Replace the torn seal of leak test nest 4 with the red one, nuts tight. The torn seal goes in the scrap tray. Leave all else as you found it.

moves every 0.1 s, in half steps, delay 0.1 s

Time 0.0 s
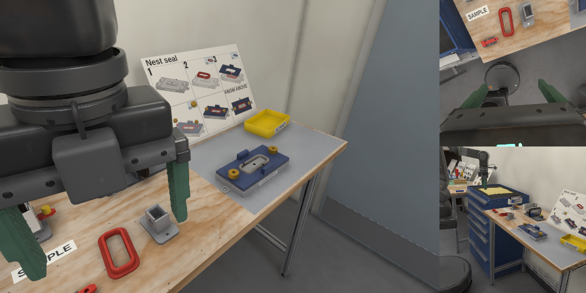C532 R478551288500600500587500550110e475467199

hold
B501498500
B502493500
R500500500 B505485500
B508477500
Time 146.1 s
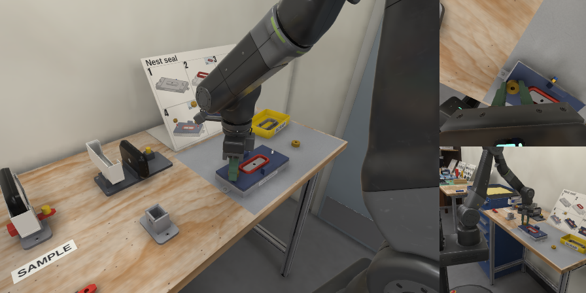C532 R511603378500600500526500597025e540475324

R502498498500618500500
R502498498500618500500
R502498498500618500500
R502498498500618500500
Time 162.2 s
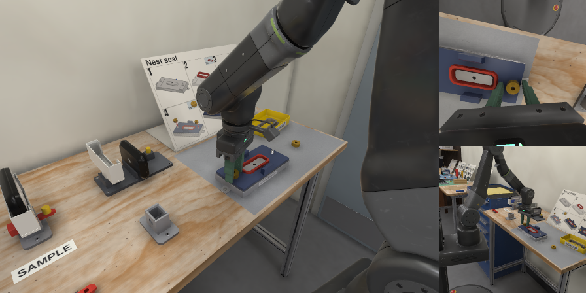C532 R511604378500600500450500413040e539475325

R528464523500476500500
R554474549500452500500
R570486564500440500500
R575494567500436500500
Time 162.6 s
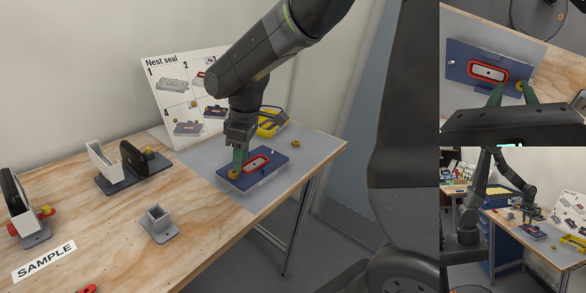C532 R517597383500600500467500406040e545473324

R575498569500432500500
R575500569500428500500
R573500566500426498500
R573500566502426498500
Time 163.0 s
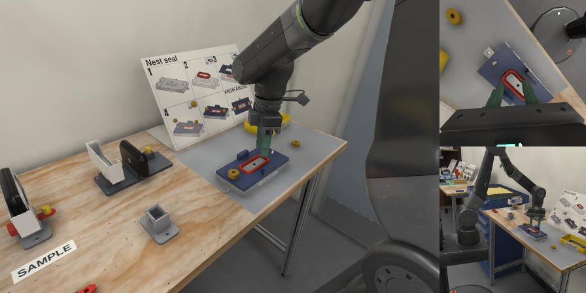C532 R531596396499600499510499401040e549475332

R573500566502426500500
R573500566500424500500
R573498568500426498500
R573500566500428498500
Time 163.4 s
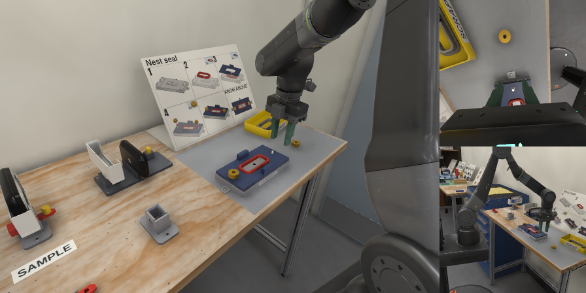C532 R550597413499600499568500426040e554479343

R570510562500430500500
R563522556502432500500
R540534536502436500500
R516538513502444498500
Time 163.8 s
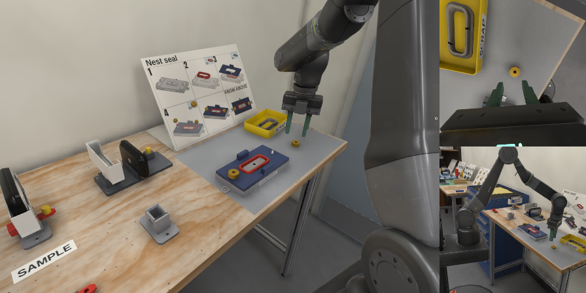C532 R565599428500600499596500471040e559485354

R502524500502466498500
hold
R498498498500498500500
hold
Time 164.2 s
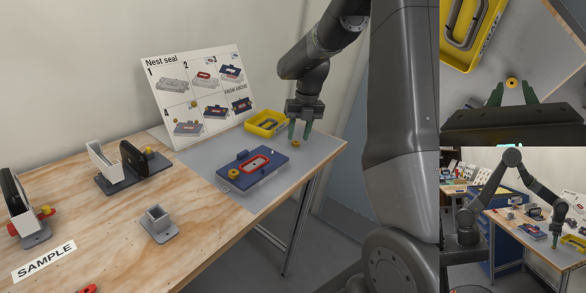C532 R567605430500600500600500497040e560487358

hold
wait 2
R499498496
R497496495
hold
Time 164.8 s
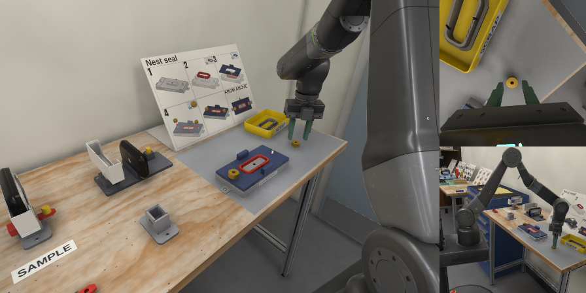C532 R567605429500600500600500498040e560487358

hold
hold
R500510498
R498522498
R498530498
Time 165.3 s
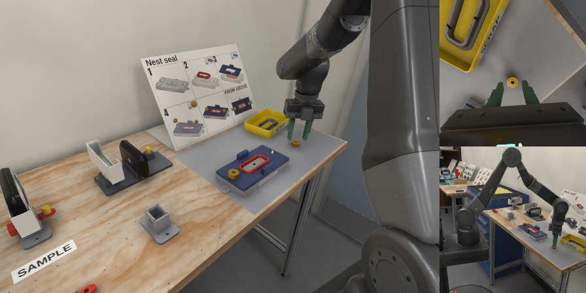C532 R567605429500600500600500498040e560487358

R498528498
R500516498
R500504498
hold
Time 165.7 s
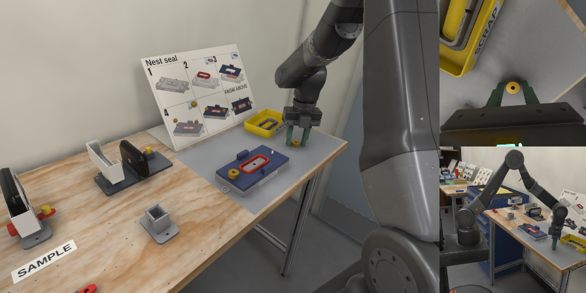C532 R566611429500600500600500498040e559490361

hold
R498498498500500500460
hold
hold
R500498498
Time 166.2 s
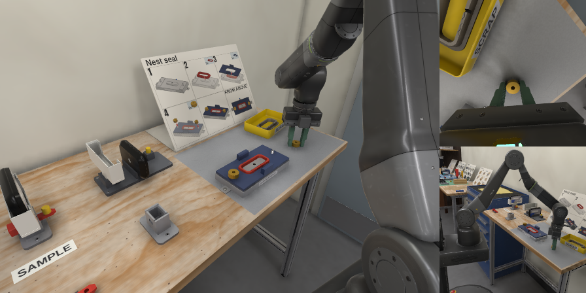C532 R566611429500600500600500498025e559490361

R500496498500494500500
R500486498500462500500
R500474498500426500500
R497458495500406500500
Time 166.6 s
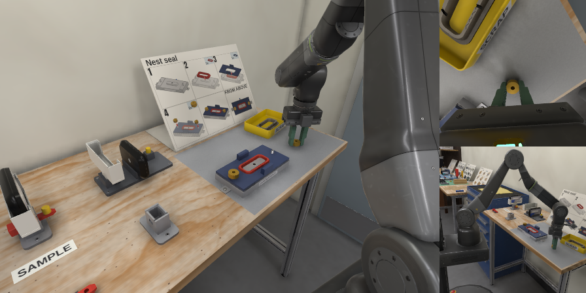C532 R566609429500600500598500518025e559490361

R493448493500400500500
R486448485500396500500
R478456478500392500500
R467474468500388500500
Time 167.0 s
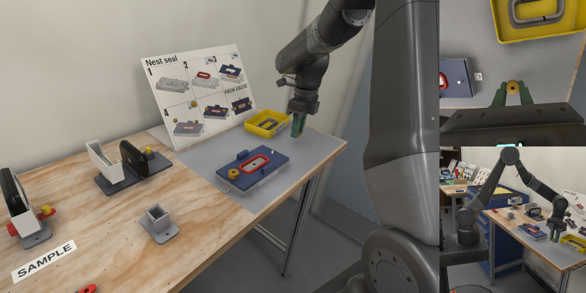C532 R565600428500600500566500575025e559485355

R460490462500386500500
R456496462500384500500
R457496460500386500500
R459498458500388502500
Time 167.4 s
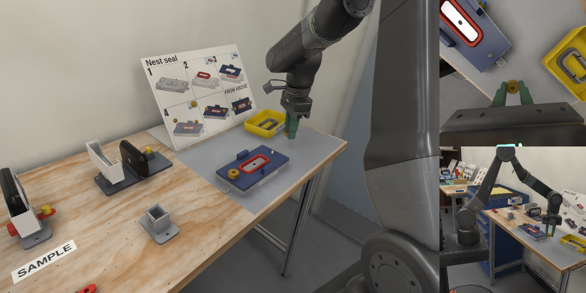C532 R556597420500600500475500597025e556481348

R459498460500388502500
R458498462500392500500
R460502462500396500500
R467510468500402502500
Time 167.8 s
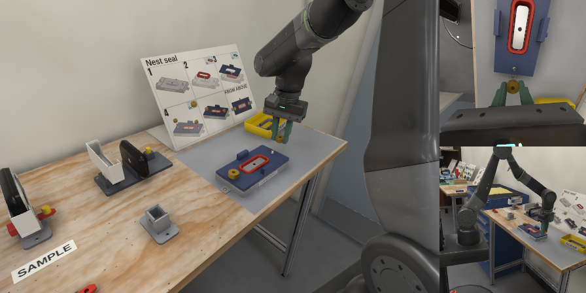C532 R546597412500600500412500547025e553479342

R476518475500414502500
R488514486500448500500
R497504495500482500500
R500498498
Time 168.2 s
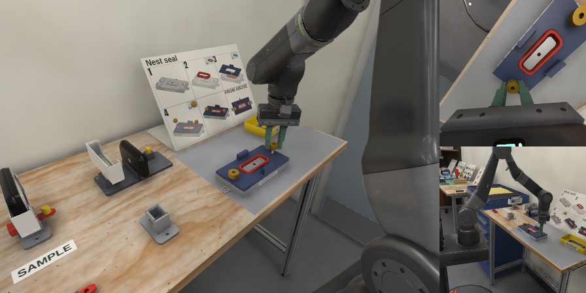C532 R542600407500600500400500498025e550478340

hold
hold
R500502498
R500504498
R500506498
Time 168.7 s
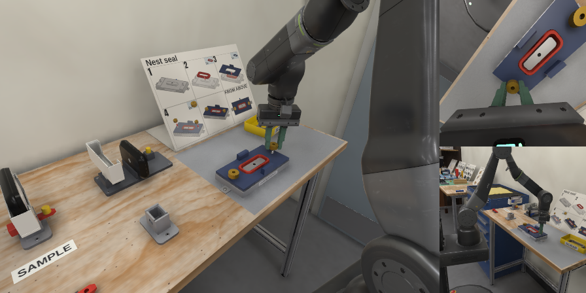C532 R542600408500600500400500498025e550478341

R500508498
R500510498
R500508498
hold
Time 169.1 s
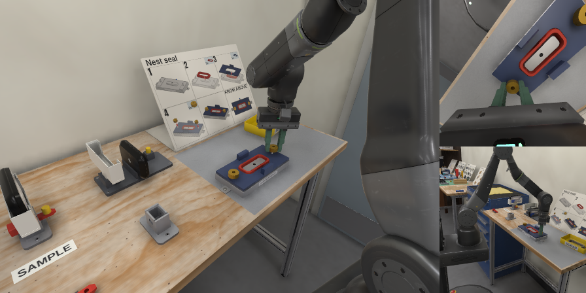C532 R542602408500600500400500498025e550479342

hold
R500502498500546500500
R500502498500592500500
R500502498500612500500
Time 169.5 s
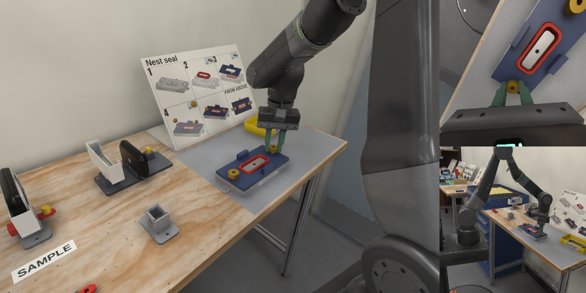C532 R542603408500600500402500521025e550479342

R500502498500618500500
R498502498500620500500
R498502498500618500500
R498500498500618500500
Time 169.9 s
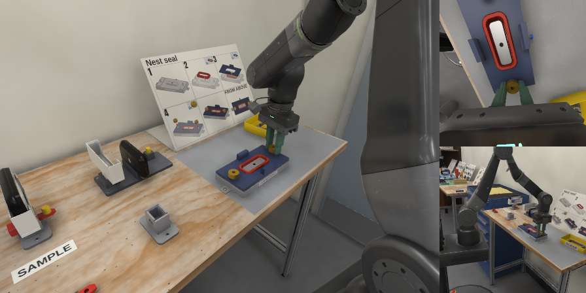C532 R542603408500600500453500589025e550479342

R498500498500620500500
R498500498500620500500
R498500498500618500500
R498500498500618500500
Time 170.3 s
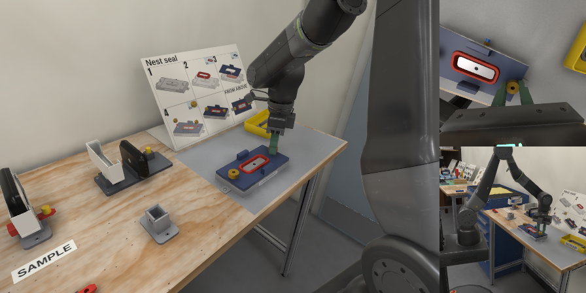C532 R542603407500600500540500592025e550479342

R500500498500620500500
R500500498500620498500
R500500498500618498500
R498500498500618500500
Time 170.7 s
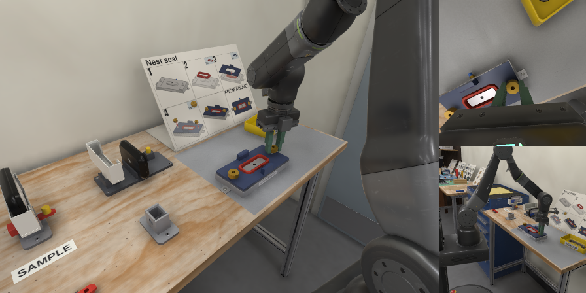C532 R542603407500600500597500526025e550479342

R500500498500618500500
R500500498500616500500
R500500498500618500500
R500500498500618500500
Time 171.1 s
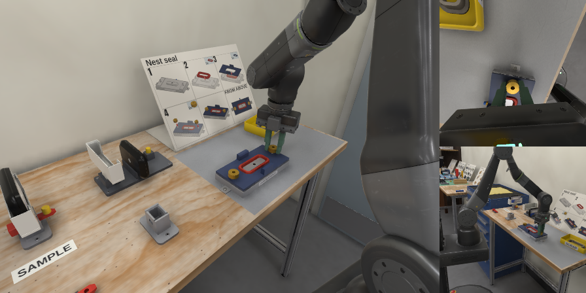C532 R542603407500600500581500442025e550479342

R500500498500618500500
R500500498500618500500
R500500498500618500500
R500500498500616500500
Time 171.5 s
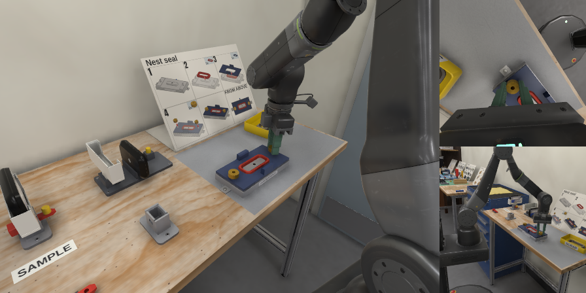C532 R542603408500600500505500400025e550479342

R500500498500616500500
R500498498500616500500
R500498498500606500500
R500498498500564500500
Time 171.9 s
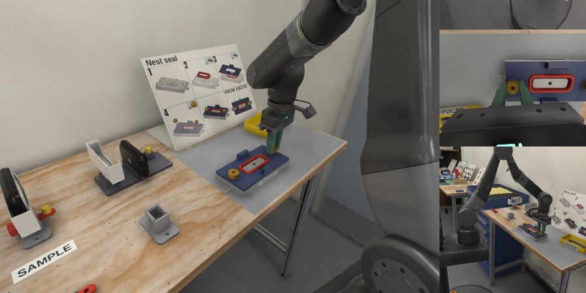C532 R542603408500600500434500425025e550479342

hold
hold
R500498498500500500500
R500500498500500500510
R500500498500500500509
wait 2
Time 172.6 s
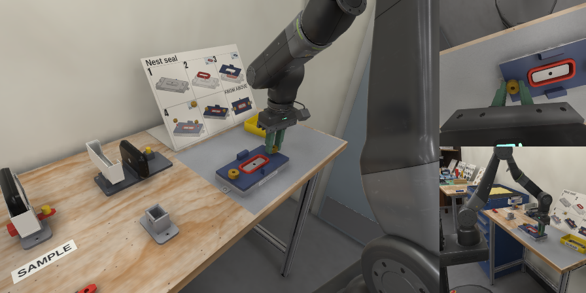C532 R542603408500600500416500446025e550479342

hold
hold
R500498498500496500500
R500498498500468500500
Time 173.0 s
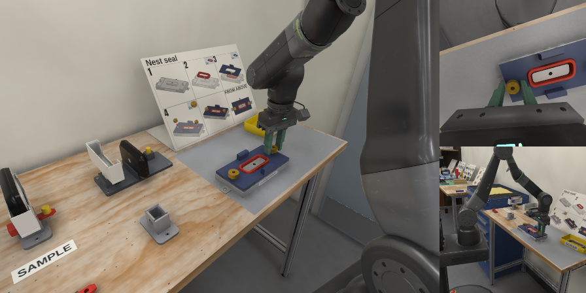C532 R542603408500600500416500446034e550479342

R500498498500434500500
R500498498500408500500
R500498498500392500500
R500498498500384500500
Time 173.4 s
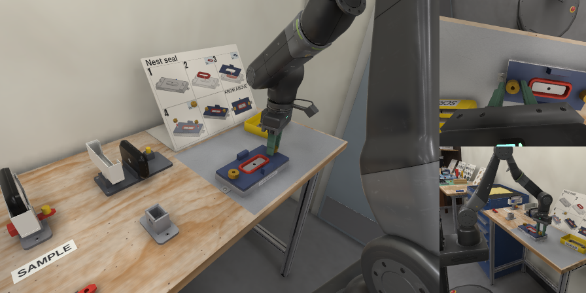C532 R542603408500600500456500410034e550479342

R500498498500382500500
R500498498500382500500
R500498498500382500500
R500498498500382500500
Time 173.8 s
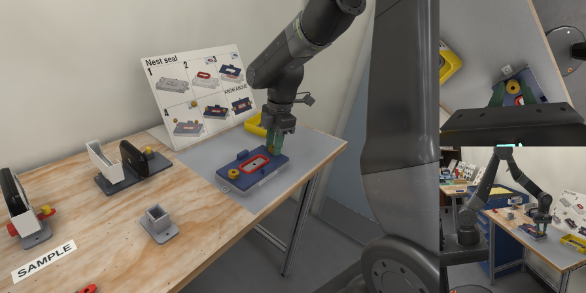C532 R542603408500600500532500405034e550479342

R500500498500384500500
R500500498500384500500
R500498498498382500500
R500498498498382500500
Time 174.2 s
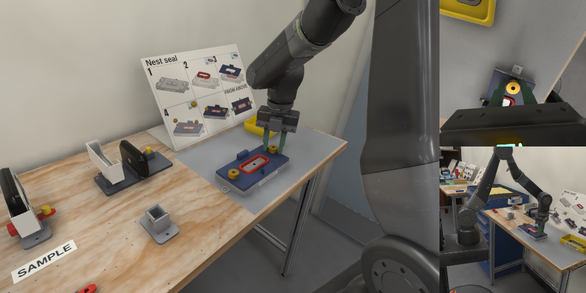C532 R542603408500600500597500476034e550479342

R500498498500382500500
R500498498500382500500
R500498498500384500500
R500500498500384500500
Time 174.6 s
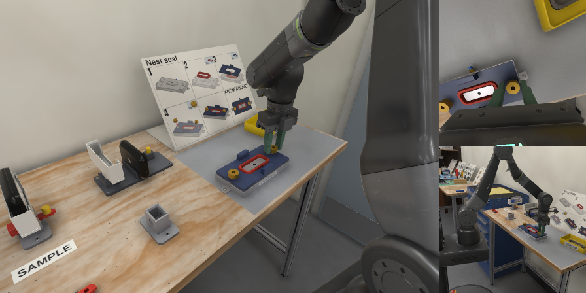C532 R542603408500600500586500551034e550479342

R500498498500382500500
R500498498500382500500
R500498498500382500500
R500500498500382500500
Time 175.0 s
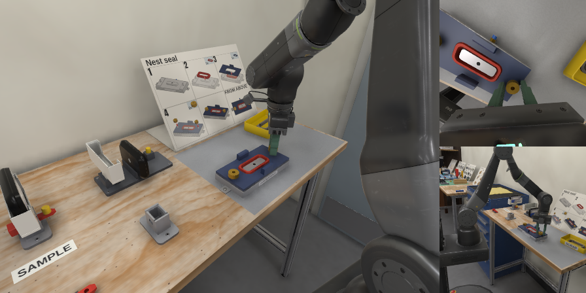C532 R542603408500600500503500600034e550479342

R500498498500382500500
R500498498500384500500
R500498498500386500500
R500498498500400502500
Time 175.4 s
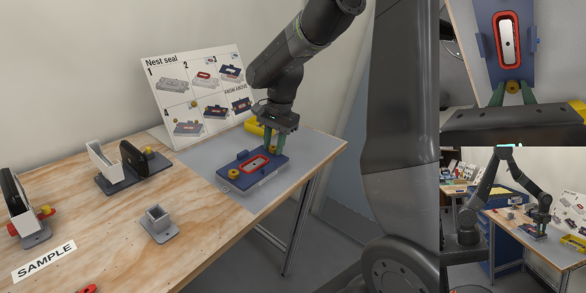C532 R542603408500600500424500566034e550479342

R500498498500420502500
R500500498500454500500
R500500498500484500500
hold
